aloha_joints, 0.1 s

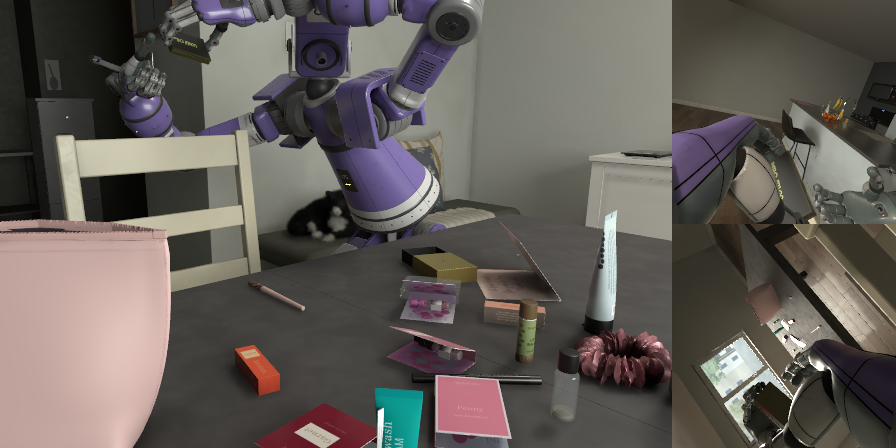R joints 94 41 -25 102 -52 58 -58, 530 -60 371, -12 79 60, 30 61 -73, 79, tips 15 -1 124, 21 93 125, 4 94 125, -12 94 122. L joints 20 125 52 121 98 -30 94, 502 64 395, 21 -78 -58, -97 -11 -21, 78, tips 16 -1 125, 21 -93 125, 4 -94 125, -13 -94 122. Torso joints 242. Camera 963 1039 268, -63 -74 -22, -76 65 0
[0.343, 2.185, 0.899, 2.117, 1.714, -0.518, 1.646, 0.81, 0.016, -0.001, 0.125, 0.021, -0.093, 0.125, 0.004, -0.094, 0.125, -0.013, -0.094, 0.122, 1.647, 0.718, -0.443, 1.777, -0.912, 1.019, -1.012, 0.83, 0.015, -0.001, 0.124, 0.021, 0.093, 0.125, 0.004, 0.094, 0.125, -0.012, 0.094, 0.122, 0.242]

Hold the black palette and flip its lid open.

[0.203, 2.270, 1.026, 2.031, 1.766, -0.411, 1.534, 0.66, 0.015, -0.012, 0.125, 0.021, -0.087, 0.126, 0.004, -0.092, 0.125, -0.013, -0.093, 0.122, 1.695, 0.695, -0.478, 1.789, -0.945, 0.984, -0.960, 0.83, 0.015, -0.001, 0.124, 0.021, 0.093, 0.125, 0.004, 0.095, 0.125, -0.012, 0.095, 0.122, 0.242]
